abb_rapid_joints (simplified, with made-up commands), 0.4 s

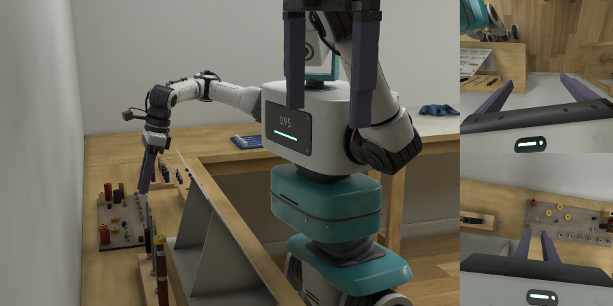R joints 117 80 -110 129 84 -84 -121, 399 -346 152, 26 -5 -96, -18 -98 0, 26. L joints 150 5 112 45 29 115 128, 383 485 508, 0 0 -100, 0 100 0, 128. Torso joints 386. Base. Camera 770 1033 635, -41 -87 -27, -90 43 -2
T_ROB_R: MoveAbsJ [116.8,80.2,-109.8,129.1,84.3,-84.3,-120.8], v10, fine, tool0;
T_ROB_R: g_MoveTo 26.3;
T_ROB_L: MoveAbsJ [149.7,4.7,112.4,44.7,29.1,115.5,128.4], v10, fine, tool0;
T_ROB_L: g_MoveTo 128.0;
Set_torso [385.7];
Set_base [0.0,0.0,0.0];

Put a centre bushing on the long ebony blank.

T_ROB_R: MoveAbsJ [110.0,95.0,-112.5,125.6,76.4,-77.5,-137.0], v300, fine, tool0;
T_ROB_L: MoveAbsJ [149.7,4.7,112.4,44.7,29.1,115.4,128.4], v10, fine, tool0;
Set_base [-0.1,0.0,0.0];
